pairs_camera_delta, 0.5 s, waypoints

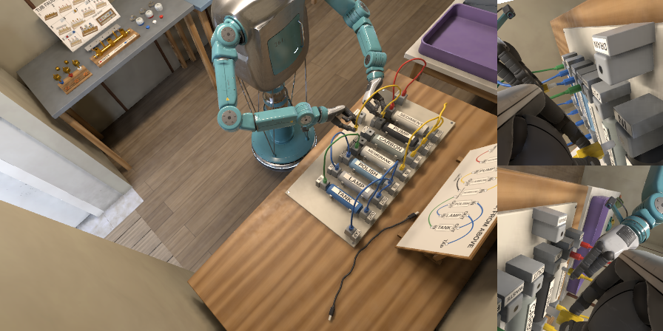R 420 -156 1144, 80 60 5, 56 -77 29, 2, tips 16 34 124, 16 59 125, 6 45 63. L 551 -216 1188, 58 81 -1, 81 -57 14, 3, tips 16 -34 124, 16 -59 125, 6 -45 63. Base. Camera 1147, -20 -46 -87

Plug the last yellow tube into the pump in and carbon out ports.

R: position x=+0 y=+0 z=+0 grip=-2 thumb thumb_x=+2 thumb_y=+17 thumb_z=-6 index index_x=+3 index_y=-15 index_z=-6 middle middle_x=+0 middle_y=+0 middle_z=+0 | L: position x=+4 y=+7 z=+13 rotation rx=+0.2 ry=+0.3 rz=-0.4 grip=-3 thumb thumb_x=+1 thumb_y=-15 thumb_z=-5 index index_x=+3 index_y=+16 index_z=-6 middle middle_x=+0 middle_y=+0 middle_z=+1 | base forward=+0 left=-1 turn_left=+0.0
